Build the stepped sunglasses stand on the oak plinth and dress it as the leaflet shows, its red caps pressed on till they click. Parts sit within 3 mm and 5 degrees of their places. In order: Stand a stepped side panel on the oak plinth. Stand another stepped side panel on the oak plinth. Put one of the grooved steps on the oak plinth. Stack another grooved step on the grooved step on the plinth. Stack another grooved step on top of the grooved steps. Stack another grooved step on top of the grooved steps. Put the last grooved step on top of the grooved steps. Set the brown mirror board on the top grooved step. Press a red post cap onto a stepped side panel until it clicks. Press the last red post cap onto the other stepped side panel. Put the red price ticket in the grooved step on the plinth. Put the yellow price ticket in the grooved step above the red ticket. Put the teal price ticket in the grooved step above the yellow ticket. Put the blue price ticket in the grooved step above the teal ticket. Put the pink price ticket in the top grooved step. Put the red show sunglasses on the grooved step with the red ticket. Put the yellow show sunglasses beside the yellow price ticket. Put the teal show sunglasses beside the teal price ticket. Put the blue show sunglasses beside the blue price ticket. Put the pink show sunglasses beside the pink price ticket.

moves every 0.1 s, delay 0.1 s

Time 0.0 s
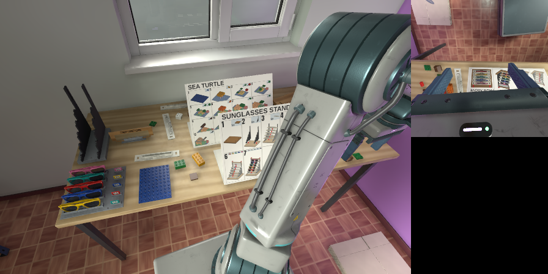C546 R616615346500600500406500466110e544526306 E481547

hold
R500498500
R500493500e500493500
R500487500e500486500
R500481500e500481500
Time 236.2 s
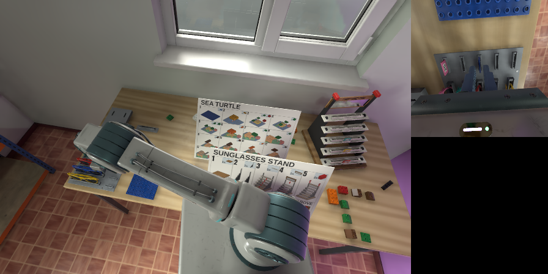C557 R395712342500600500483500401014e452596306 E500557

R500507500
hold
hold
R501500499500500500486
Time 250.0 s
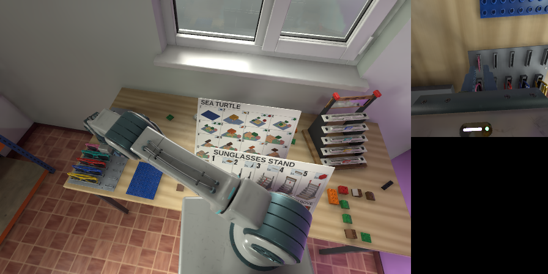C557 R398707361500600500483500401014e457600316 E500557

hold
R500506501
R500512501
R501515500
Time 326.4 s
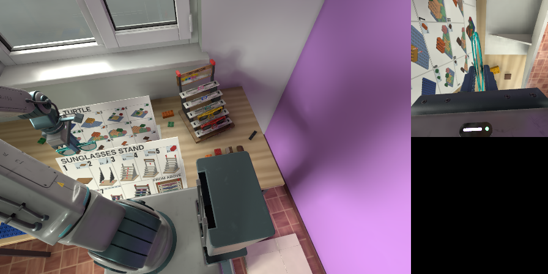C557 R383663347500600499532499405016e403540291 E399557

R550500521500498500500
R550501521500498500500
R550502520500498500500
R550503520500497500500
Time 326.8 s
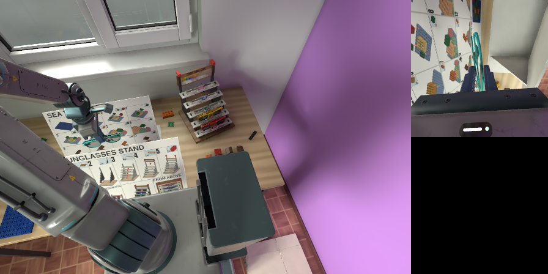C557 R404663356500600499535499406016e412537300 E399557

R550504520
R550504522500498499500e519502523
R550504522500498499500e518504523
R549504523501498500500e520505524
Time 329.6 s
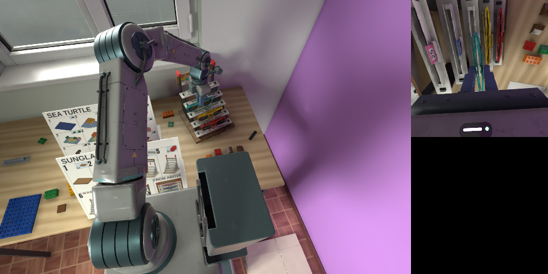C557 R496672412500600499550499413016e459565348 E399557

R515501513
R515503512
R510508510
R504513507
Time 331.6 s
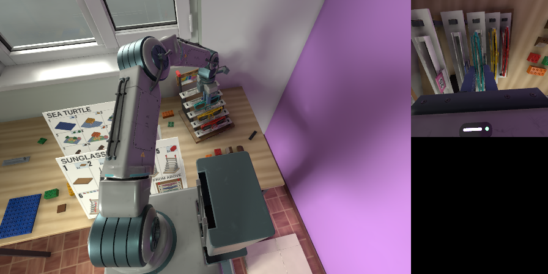C557 R501678418500600499548499412016e465575352 E399557

R499506502
R499504501
R500503500
hold
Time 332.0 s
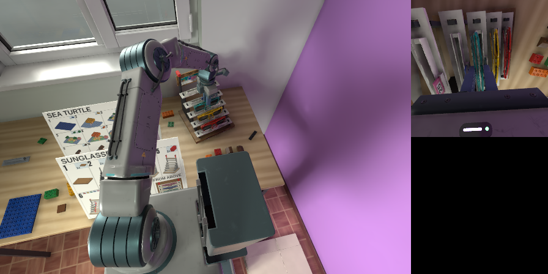C557 R501681418500600499548499412015e465576353 E399557

hold
R499500500
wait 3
R500500499500500500503
R500499499
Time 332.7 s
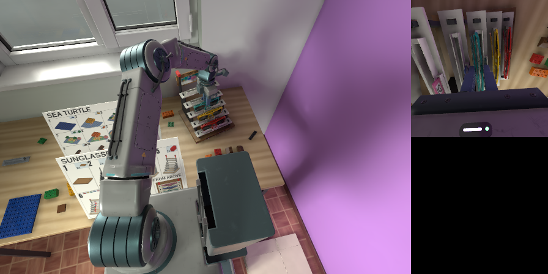C557 R501681418500600499548499412015e465576353 E399557

R501496499
R501492499
R501487500
R500485500
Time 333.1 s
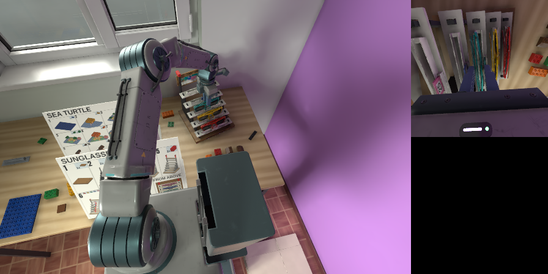C557 R501679418500600499548499412018e465574352 E399557

R500490500
hold
hold
R487496488500503500500
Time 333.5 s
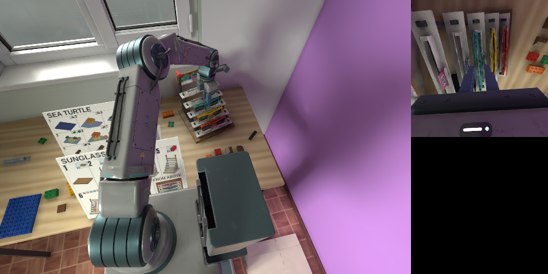C557 R501676418500600499548499412018e464573352 E399557

R474491475500507500504
R466488467500511500500e469468483
R465488465500513500503
R464489465500514500500
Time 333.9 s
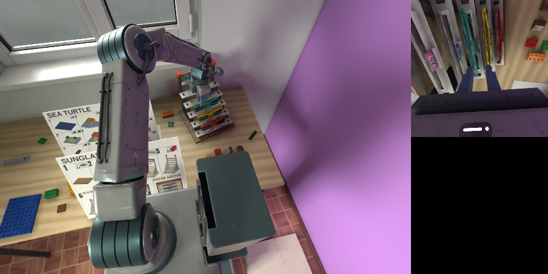C557 R491672407500600499537499407026e453560345 E399557

R464488464500515500503
R464488463500515500500
R464488464500515500500
R464489464499515500500e471479472
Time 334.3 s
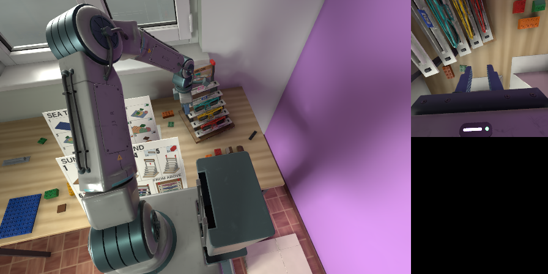C557 R475667391500600500516500401029e442547333 E399557

R464489464499515500500
R464489465499515500500
R466489467500514500500
R472491472500509500500
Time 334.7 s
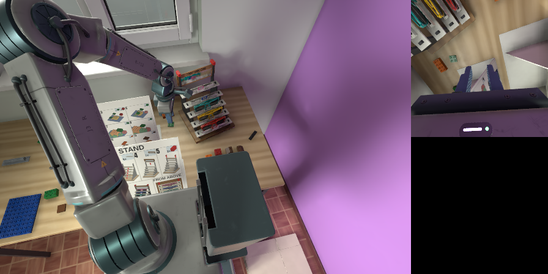C557 R460662376500600500493500400029e432539320 E399557

R480493480499504500500
R490497490499502500500
R497499497
hold
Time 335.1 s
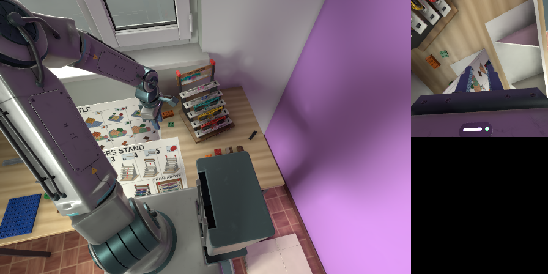C557 R453660369500600500486500401029e429536314 E399557

R500500500
B501500500
B506500500
B517500500
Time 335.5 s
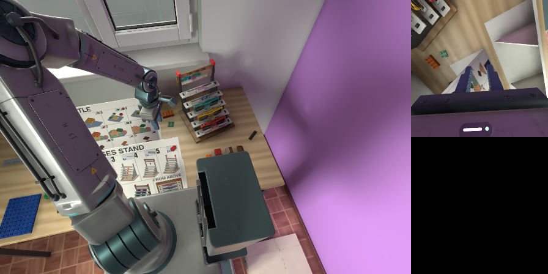C557 R452660369500600500486500401029e429536314 E399557

B530500500
B542500500
B551500500
B558500500
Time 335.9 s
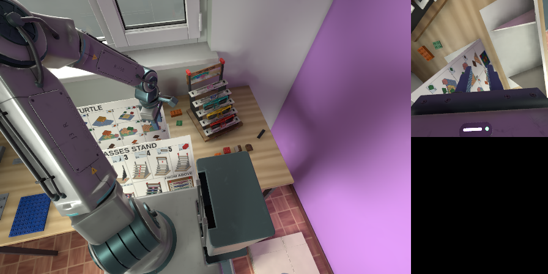C557 R452660369500600500486500401029e429536314 E399557

B562500500
B565500500
B565500500
B561500500
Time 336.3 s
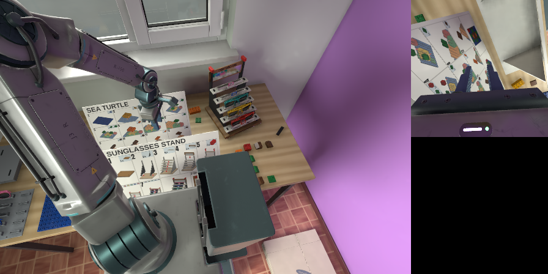C557 R453660369500600500486500401029e429536314 E399557

B555500500
B548500500
B539500500
B527500500
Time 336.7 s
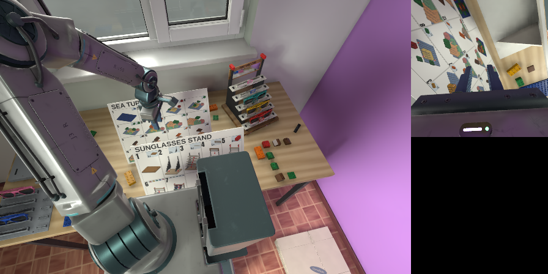C557 R453660369500600500486500401029e430536314 E399557

B514500500
hold
hold
hold
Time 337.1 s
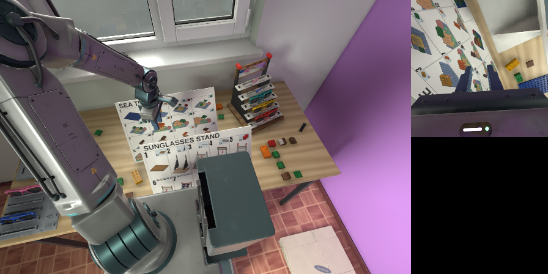C557 R453660369500600500486500401029e429536314 E399557

hold
hold
hold
E501500
E515500
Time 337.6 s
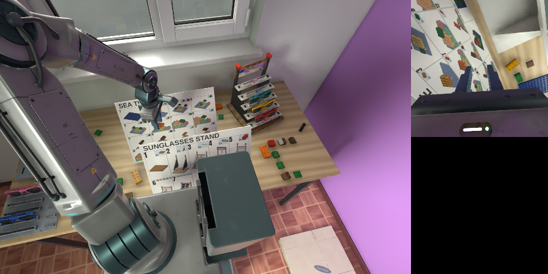C557 R453660369500600500486500401029e429536314 E399557

E541500
E574500
E606500
E631500
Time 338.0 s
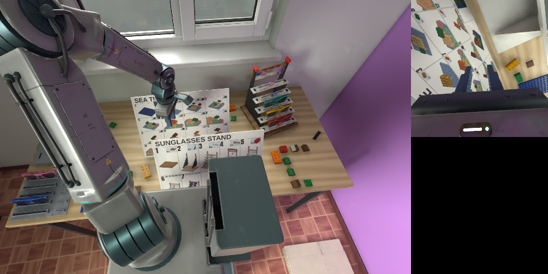C557 R488660377500600500461500408029e452536330 E414557

E646500
E651500
E644500
E625500
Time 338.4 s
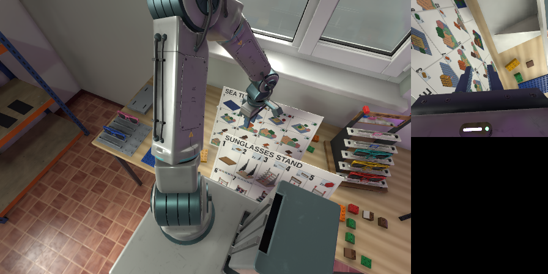C557 R566660362500600500419500442029e510536341 E446557

E597500
E562500
hold
hold
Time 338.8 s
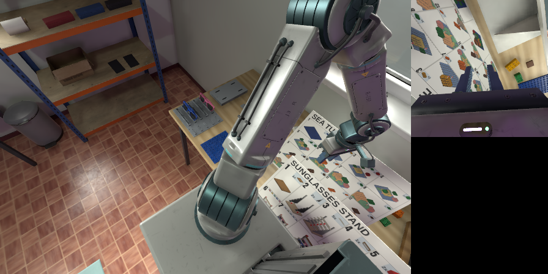C557 R611660326500600500402500479029e552536329 E469557

hold
hold
hold
hold
R487504512500499500500
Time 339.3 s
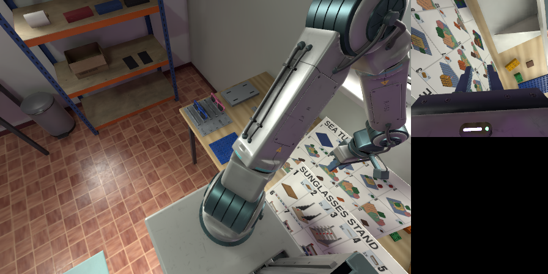C557 R613660323500600500402500481029e554536328 E471557

R474509525500498500500
R465512533500497500500
R463512536500496500500
R461512536500496500500
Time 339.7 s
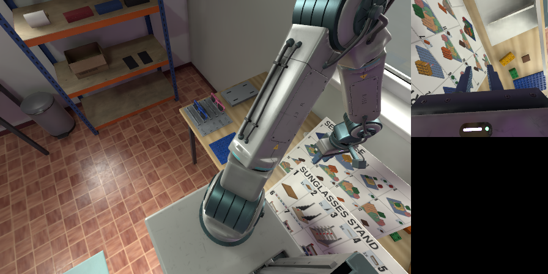C557 R598665338500600500403500476029e547535332 E471557

R460512536500497500500e476502516
R460512536500497500500e476504517
R460512535500496500500e477505516
R460512535500496500500e477505515
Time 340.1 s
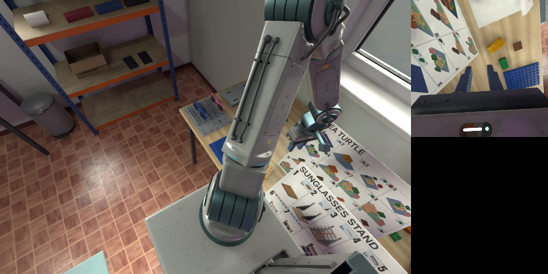C557 R582670351500600499404500472029e536537339 E471557

R460512535500497500500e476507515
R460512535501497500500e475508515
R460512535501497501500
R460511535500496501500
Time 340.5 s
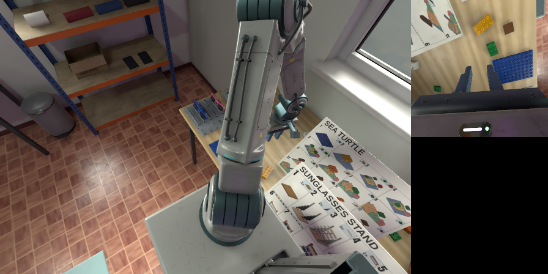C557 R565675366500600500405500468029e525540346 E471557

R459512535500496500500
R459512535500496500500
R460512535500497500500
R461512535501497500500e469516512
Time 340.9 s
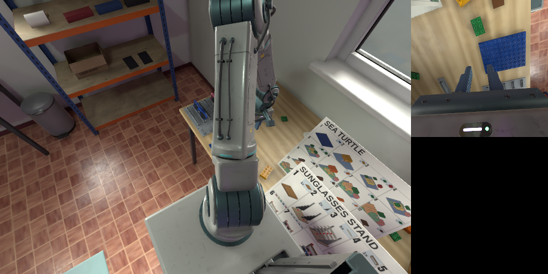C557 R545681383500600499407500462029e513546352 E471557

R460512535501497500500
R460512535500496500500
R460512536500496500500
R461513536500497500500
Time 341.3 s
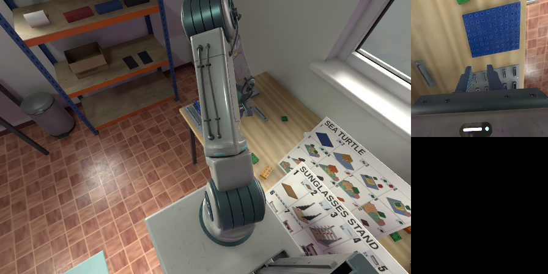C557 R530685396500600499409500458029e499554357 E471557

R461513535501497501500
R462513535501497501500e475525509
R462513536500496500500
R461514536500496500500
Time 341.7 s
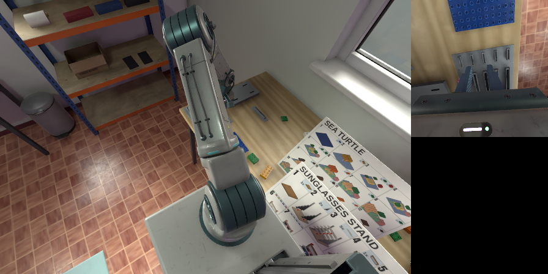C557 R513691411500600499412500453029e488565361 E471557

R461515536501497500500
R463514536501497500500
R464514535500496500500
R473516526
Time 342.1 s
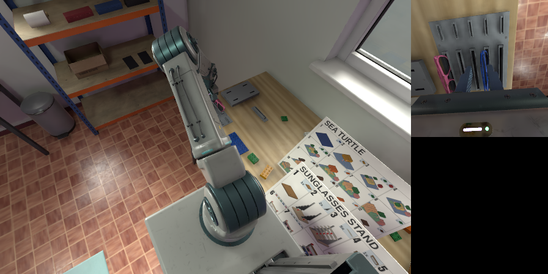C557 R497697427500600499414500449029e481579364 E471557

R484517516
R493511507501499501500
hold
hold
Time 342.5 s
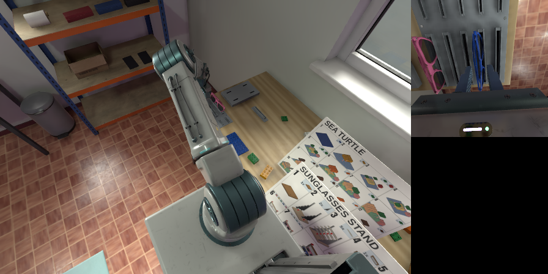C557 R492702431500600499415499447029e480585366 E471557

hold
hold
hold
R502506501
R503511502
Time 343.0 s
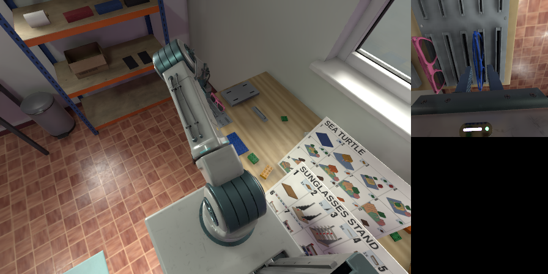C557 R492702431500600500415500447029e480586367 E471557

R503513502
R501510501501500500497
R497507498500500499496e494506499
R495502496500500500497e493502498
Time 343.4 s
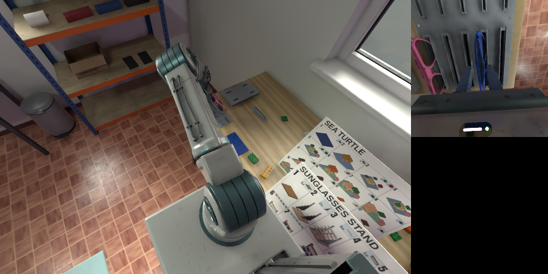C557 R493707431500600500415500448025e480589367 E471557

R496500497500500500500
R499499499500500500497
hold
R499500500500500500497
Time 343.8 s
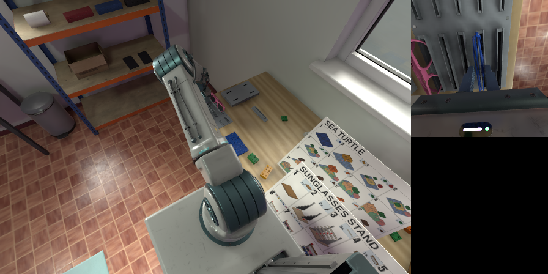C557 R492707430500600500415500447020e479589367 E471557

R500500500
R500492500500500500497
R501481500
R501471500
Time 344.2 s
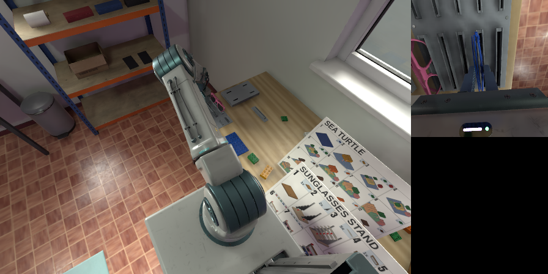C557 R492705430500600500415500447016e479586366 E471557

R500467499
R500470498
R500475498
R501485499
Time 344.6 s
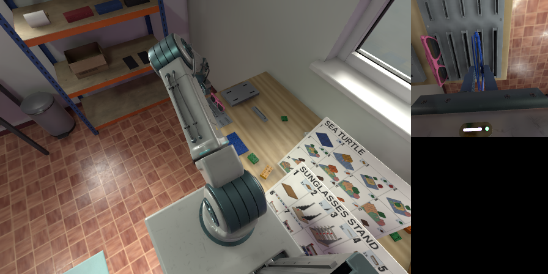C557 R492692430500600500415500447016e479577363 E471557

R500494500
hold
hold
hold
B496500500
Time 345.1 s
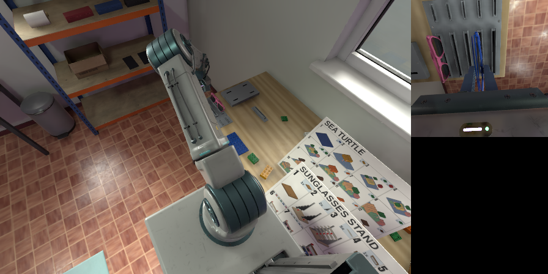C557 R492690430500600500415500447016e479576362 E471557

B487500500
B474500500
B462500500
B452500501
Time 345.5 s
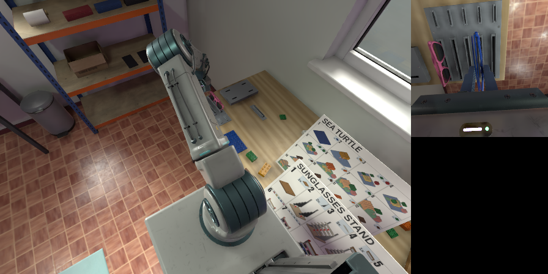C557 R492690430500600500415500447016e479576362 E471557

B445500501
B439500501
B435500501
B434500501
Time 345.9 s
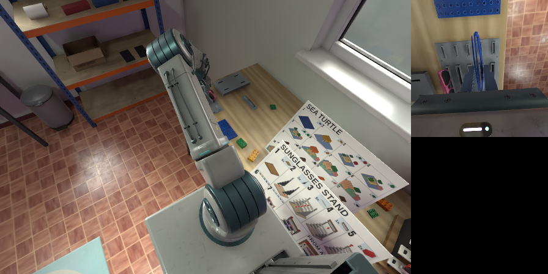C557 R492690430500600500415500447016e481576359 E471557

B437500501
B441500501
B447500500
B455500500
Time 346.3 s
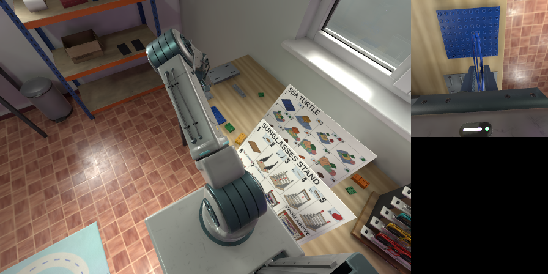C557 R492690430500600500415500447016e480576360 E471557

B466500500
B477500500
B489500500
hold
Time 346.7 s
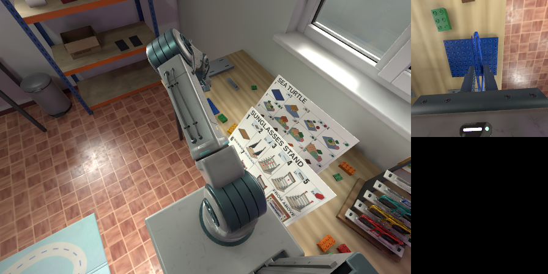C557 R492689430500600500415500447016e479576362 E471557

hold
hold
hold
hold
